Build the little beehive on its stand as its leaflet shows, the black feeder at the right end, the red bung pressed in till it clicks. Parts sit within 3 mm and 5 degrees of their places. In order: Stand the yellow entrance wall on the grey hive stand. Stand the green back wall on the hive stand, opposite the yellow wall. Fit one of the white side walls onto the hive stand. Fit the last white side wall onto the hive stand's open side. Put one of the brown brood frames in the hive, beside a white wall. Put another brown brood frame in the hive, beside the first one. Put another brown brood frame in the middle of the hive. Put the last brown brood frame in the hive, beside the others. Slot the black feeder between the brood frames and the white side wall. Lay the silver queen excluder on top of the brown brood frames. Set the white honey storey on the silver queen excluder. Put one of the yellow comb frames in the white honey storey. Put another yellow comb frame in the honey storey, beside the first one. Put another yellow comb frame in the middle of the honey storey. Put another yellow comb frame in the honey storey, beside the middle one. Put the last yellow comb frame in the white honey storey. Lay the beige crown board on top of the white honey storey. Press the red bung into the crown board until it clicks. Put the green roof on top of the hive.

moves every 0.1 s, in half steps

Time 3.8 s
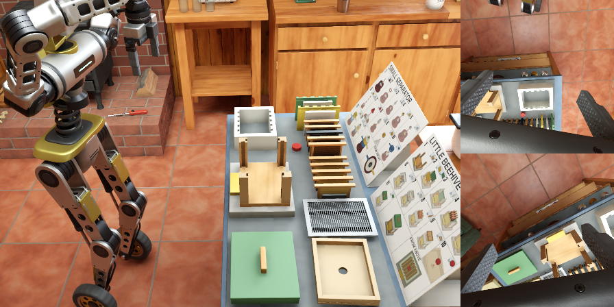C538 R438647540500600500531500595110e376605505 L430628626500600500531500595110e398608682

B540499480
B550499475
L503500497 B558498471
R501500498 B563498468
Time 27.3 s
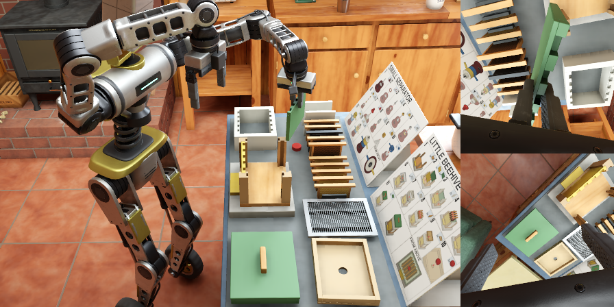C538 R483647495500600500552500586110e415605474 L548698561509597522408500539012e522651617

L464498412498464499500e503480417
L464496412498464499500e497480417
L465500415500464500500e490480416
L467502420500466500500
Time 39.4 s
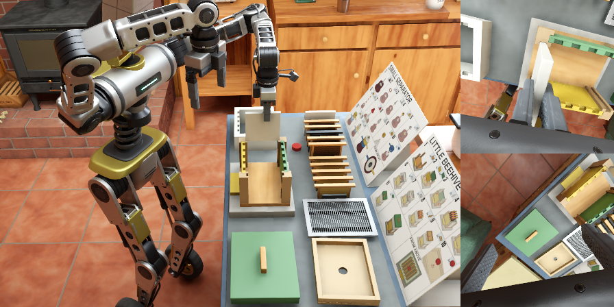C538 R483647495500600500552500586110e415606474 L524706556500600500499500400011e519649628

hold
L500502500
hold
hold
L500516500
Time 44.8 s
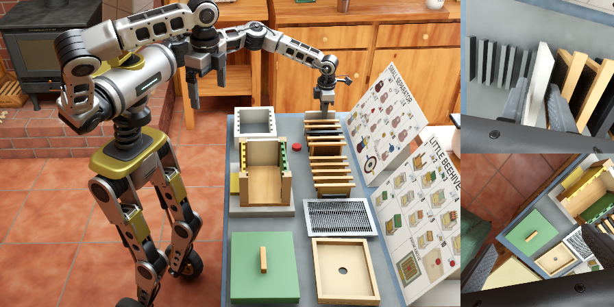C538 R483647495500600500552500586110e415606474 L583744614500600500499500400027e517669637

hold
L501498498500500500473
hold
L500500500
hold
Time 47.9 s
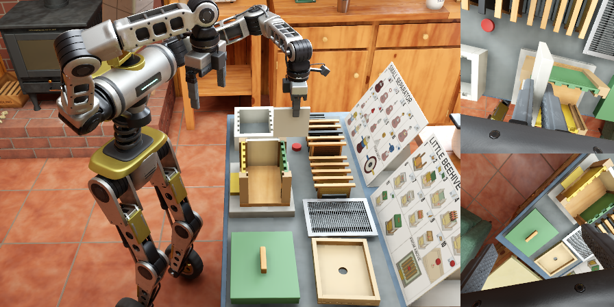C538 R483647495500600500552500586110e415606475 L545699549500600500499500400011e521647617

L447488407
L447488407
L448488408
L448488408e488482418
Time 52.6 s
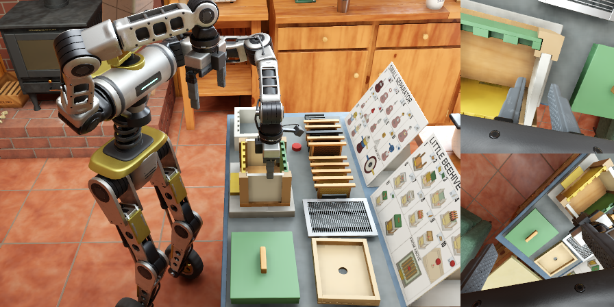C538 R483647495500600500552500586110e415605474 L524726511500600500499500400030e520657582

L523438535
L541472564
L555500584e515494575
L557512590e512500578
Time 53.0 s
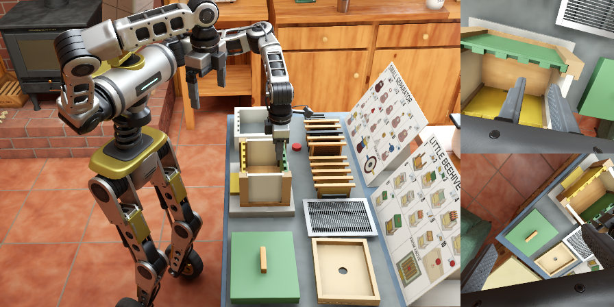C538 R483647495500600500552500586110e415605474 L533718526500600500499500400030e522652594

L556518587e508508577
L556518587e505512573
L556518587e501510567
L557518588
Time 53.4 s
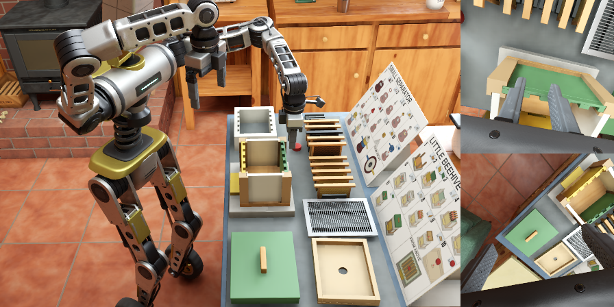C538 R483647495500600500552500586110e415606474 L545722544500600499499499400030e523654610

L557518588
L556518587
L556518587
L556516587
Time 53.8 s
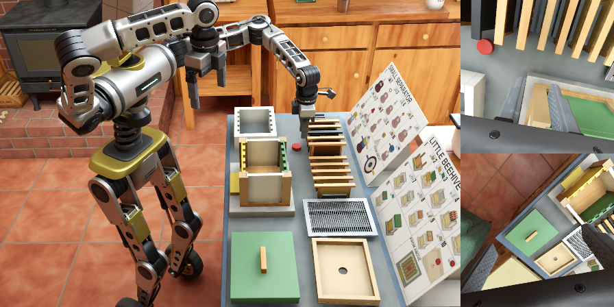C538 R483647495500600501552500586110e415606475 L557726563500600500499500400030e522658623

L557516588
L556516587
L556518587
L556518587e493510523
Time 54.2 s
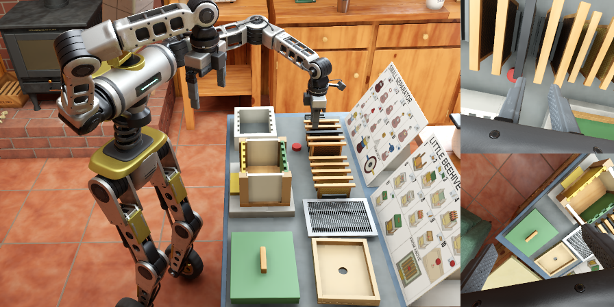C538 R483647495500600500552500586110e415606475 L570730582500600500499500400030e519661631

L556516587e493504517
L556516587
L555516582
L549518576
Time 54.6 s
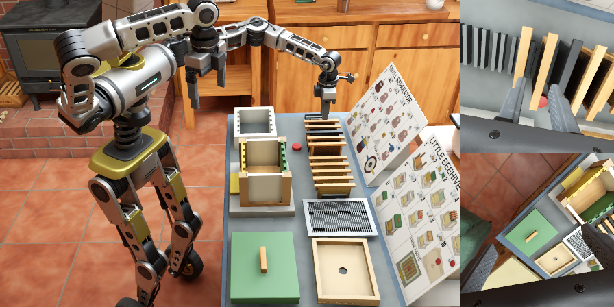C538 R483647495500600500552500586110e415606474 L582733601499600500499500400030e519663633

L534522550
L516528524
L506522507
hold
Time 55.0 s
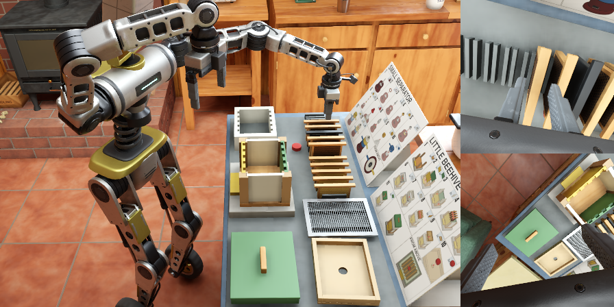C538 R483647495500600500552500586110e415606474 L585738606500600500499500400030e520666632

hold
hold
L500518500
L498534499
L498534499
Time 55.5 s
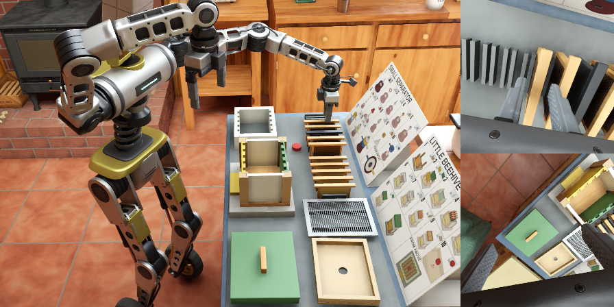C538 R483647495500600500552500586110e415606474 L585740606500600500499500400030e520668631

L501524498
hold
L500504500
hold
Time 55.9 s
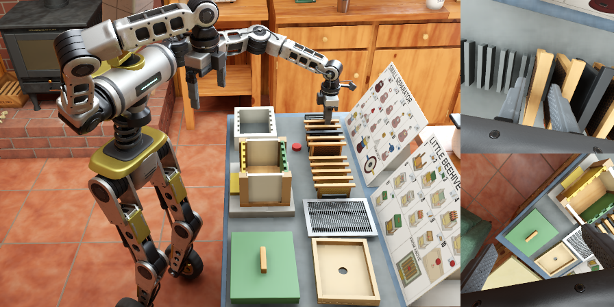C538 R483647495500600500552500586110e415606474 L585745605500600500499500400030e520670630

L500500500500500500470
L500500500
hold
hold
L500490500
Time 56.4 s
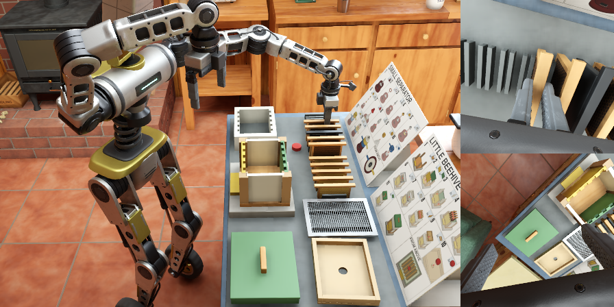C538 R483647495500600500552500586110e415606474 L585745605500600500499500400013e520670630

L500470500
L500444500
L500418500
L495402496
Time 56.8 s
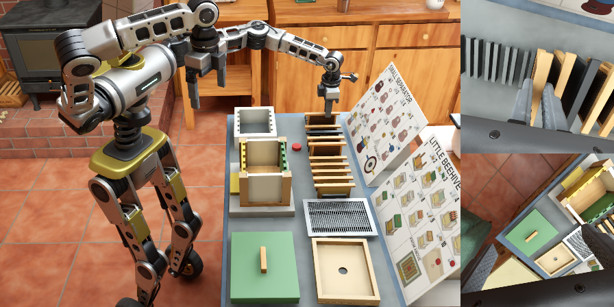C538 R483647495500600500552500586110e415606474 L585734606500600500499500400013e519665633

L486396486
L471406471
L451426455
L436448440e485470520
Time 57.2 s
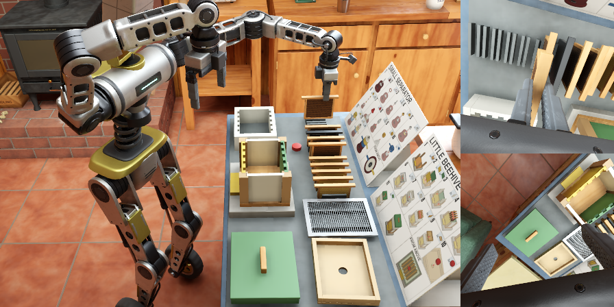C538 R483647495500600500552500586110e415606474 L579714600500600500499500400013e517657637

L429466430
L424476426
L422480426
L422482426
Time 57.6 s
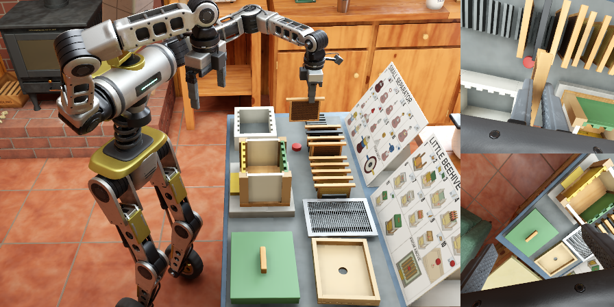C538 R483647495500600500552500586110e415606474 L563708584501600500499500400013e515653639

L423482424
L421482423
L422480426e508478469
L422480426e509474462
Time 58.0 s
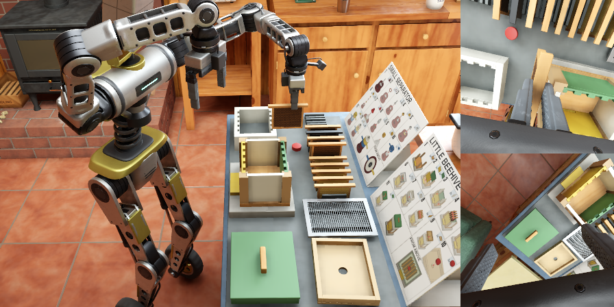C538 R483647495500600500552500586110e415606474 L546704568500600500499500400013e516650634

L422480426e510476459
L425482429e510478452
L430486433e509480450
L447500449e506486457
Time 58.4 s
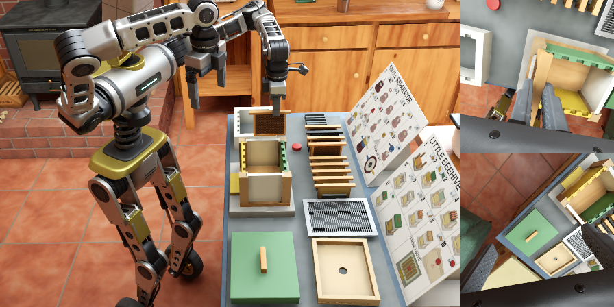C538 R483647495500600500552500586110e415606474 L530700553500600500499500400013e518645624

L473520472
L492524493
L500514500
hold
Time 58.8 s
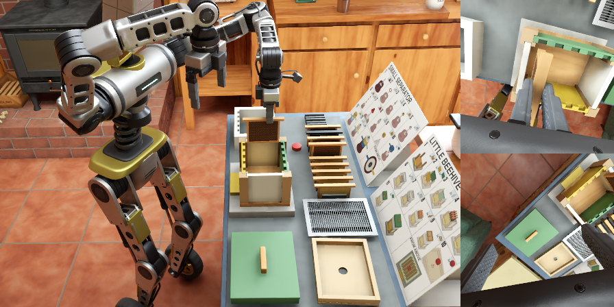C538 R483647495500600500552500586110e415606475 L526703549500600500499500400013e519645621

L500500500
hold
L500508500
L499524502
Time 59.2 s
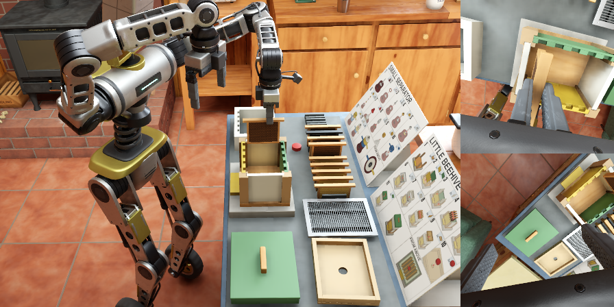C538 R483647495500600500552500586110e415606475 L526705549500600500499500400013e519645621

L499544502
L500560500
L500570500
L500572500
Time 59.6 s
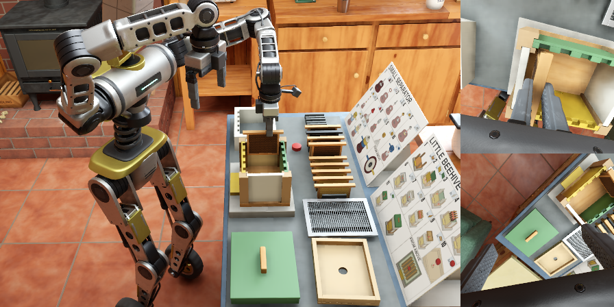C538 R483647495500600500552500586110e415606475 L526718550500600500499500400013e521651621

L500560500
L500544500
L500528500
L500520500
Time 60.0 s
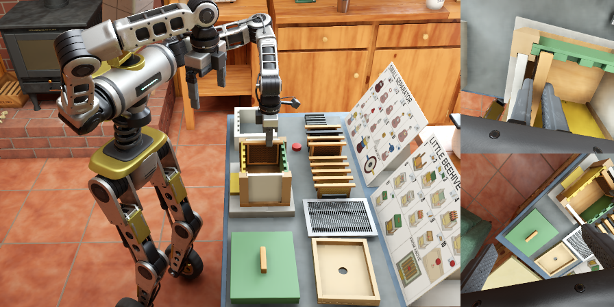C538 R483647495500600500552500586110e415606475 L526726550500600500499500400013e522655620

L500516500
L500514500
L500510500
L500506500
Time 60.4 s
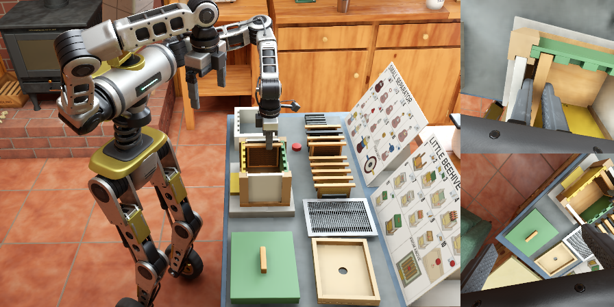C538 R483647495500600500552500586110e415606474 L526729550500600500499500400013e522656619

hold
hold
L500500500500500500510
L500500500500500500505
hold
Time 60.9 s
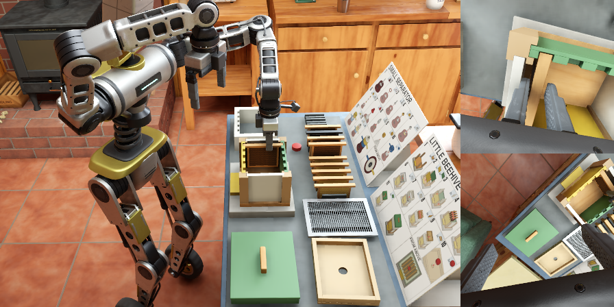C538 R483647495500600500552500586110e415606474 L526730549500600500499500400018e522656619

hold
L499490502
L500472500
L510452506e494474510
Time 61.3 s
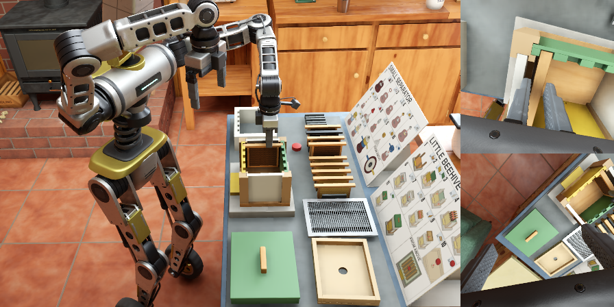C538 R483647495500600500552500586110e415606474 L526727550500600500499500400018e522655620

L528440522
L549454539500500500512
L566492555
L579520562
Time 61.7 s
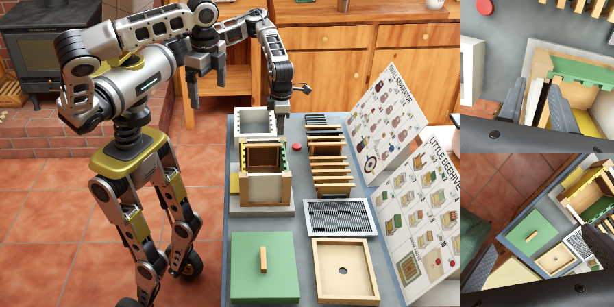C538 R483647495500600500552500586110e415606474 L538719559500600500499500400030e520653627

L582532565
L580532564
L580532564
L580532564
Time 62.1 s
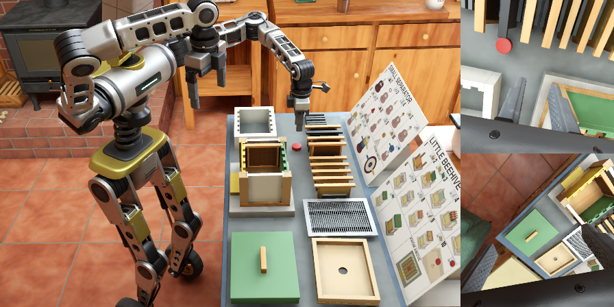C538 R483647495500600500552500586110e415606474 L555726573500600500499500400030e518658633

L580532564e501512503
L580532564
L581530562
L576530563
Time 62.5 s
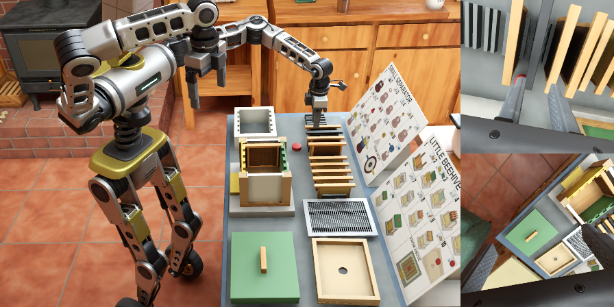C538 R483647495500600500552500586110e415606474 L572733587499600500499500400030e519661633

L574528558
L561522546
L543516532
L525510519
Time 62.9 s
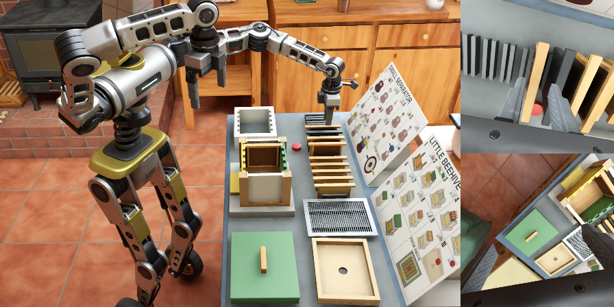C538 R483647495500600500552500586110e415606474 L584738596499600500499500400030e521666628

L510504506
hold
hold
L500516500
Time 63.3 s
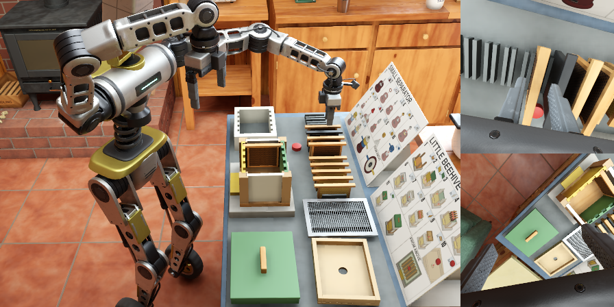C538 R483647495500600500552500586110e415606474 L585738596500600500499500400030e521667627

L502534501
L500536500
L501524498
L500512500
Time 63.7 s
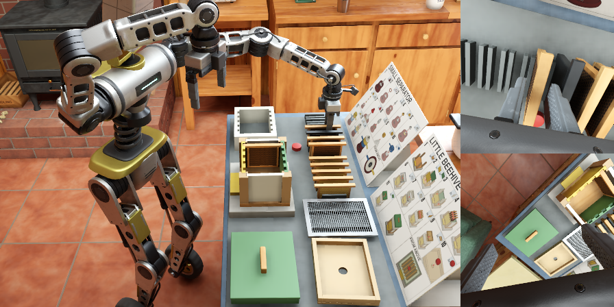C538 R483647495500600500552500586110e415606474 L585745597500600500499500400030e522670625

hold
hold
L500500500500500500470
hold
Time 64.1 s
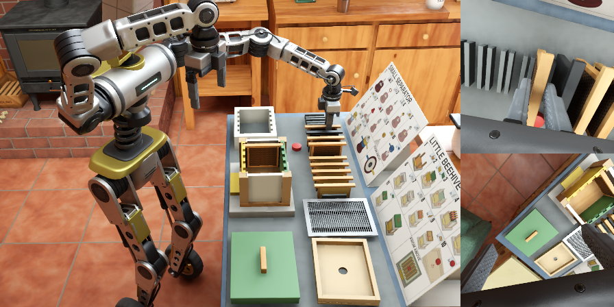C538 R483647495500600500552500586110e415606474 L585745597500600500499500400013e522670625

hold
hold
L500496500
L500478500
L500456500
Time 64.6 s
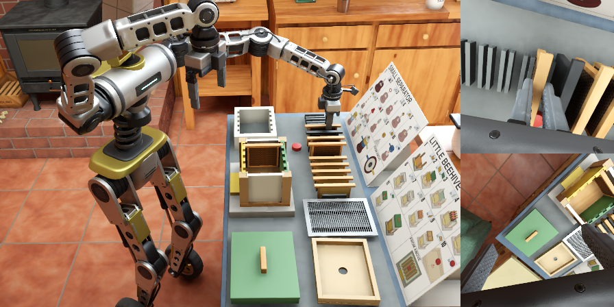C538 R483647495500600500552500586110e415606474 L585743597500600500499500400013e521669626

L500428500
L499406497
L491396490
L476398480e492452514
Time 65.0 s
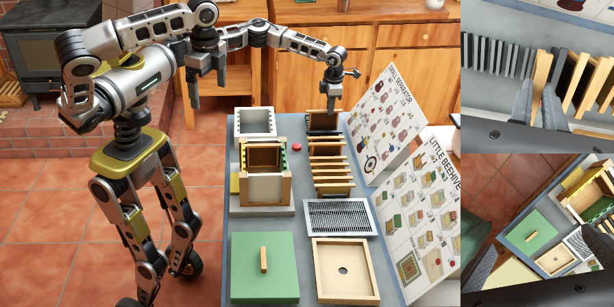C538 R483647495500600500552500586110e415606474 L585727596500600500499500400013e520661629

L457414461e489454517
L440434446
L430456433
L423470428
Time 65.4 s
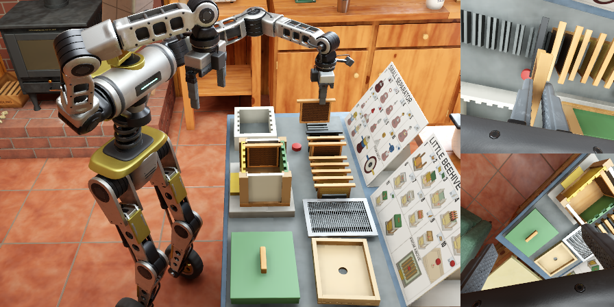C538 R483647495500600500552500586110e415605474 L572710585501600500499500400013e518653633

L420474425
L420474425
L420476425e502476479
L421476423
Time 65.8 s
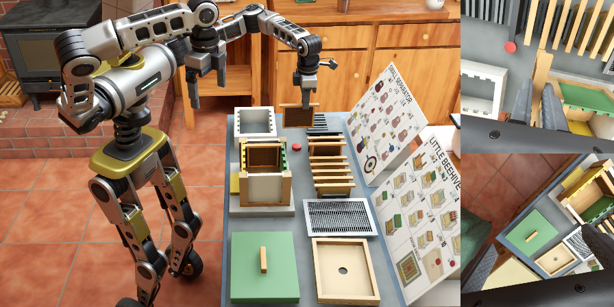C538 R483647495500600500552500586110e415606474 L555704569501600500499500400013e518649631

L420476425
L420476425
L422474426
L423478428
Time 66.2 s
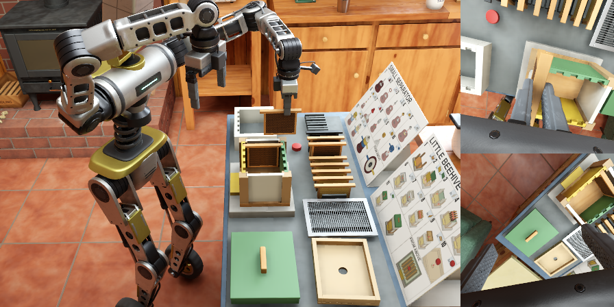C538 R483647495500600500552500586110e415606474 L538699553500600500499500400013e519645622

L429494435
L442512445
L466528467e503498471
L489534489
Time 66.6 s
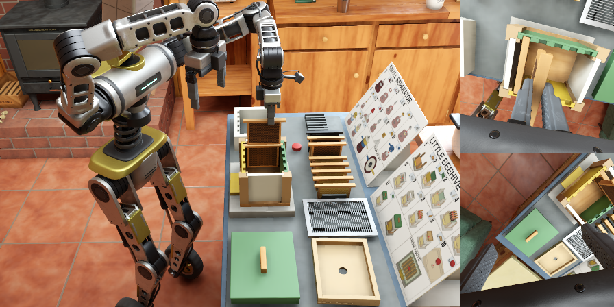C538 R483647495500600500552500586110e415606474 L526700541500600500499500400013e520643613

L500522500
hold
hold
L502516501
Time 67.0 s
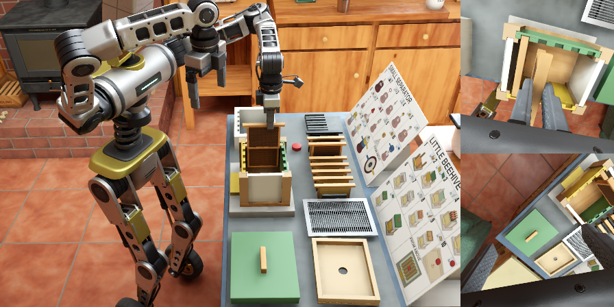C538 R483647495500600500552500586110e415606474 L526703541500600500499500400013e520644613

L501536503
L501556503
L500566500
L500572500
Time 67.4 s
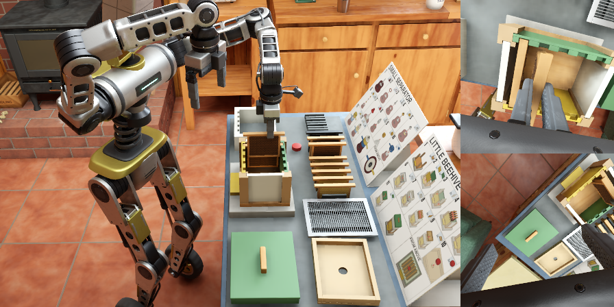C538 R483647495500600500552500586110e415606474 L526714542500600500499500400013e522648613

L500568500
L500554500
L500536500
L500524500
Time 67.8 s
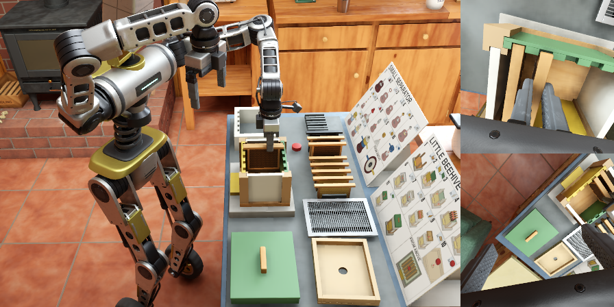C538 R483647495500600500552500586110e415606474 L526725542500600500499500400013e523654612

L500518500
L500514500
L500514500
hold
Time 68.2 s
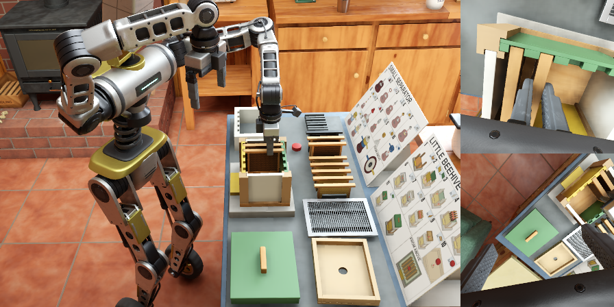C538 R483647495500600500552500586110e415606474 L526730542500600500499500400013e523655611

hold
hold
L500502500500500500510
L500502500500500500505
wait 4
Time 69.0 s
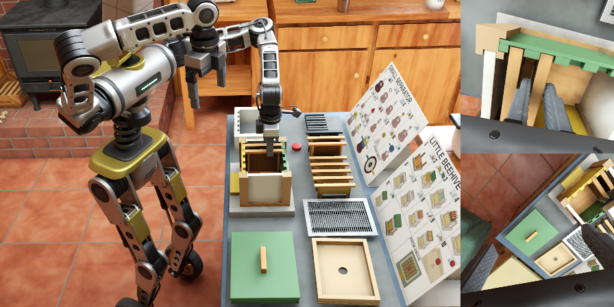C538 R483647495500600500552500586110e415606474 L526730542500600500499500400018e523655611

L500490500
L500474500
L509454506e494474509
L524440516
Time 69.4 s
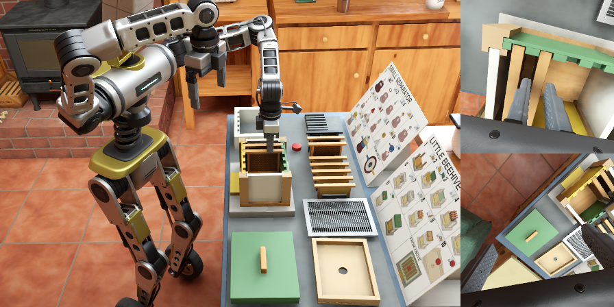C538 R483647495500600500552500586110e415606474 L527725542500600500499500400018e523653612

L545452529502500501512
L565488541
L579518549500500500500
L582530552
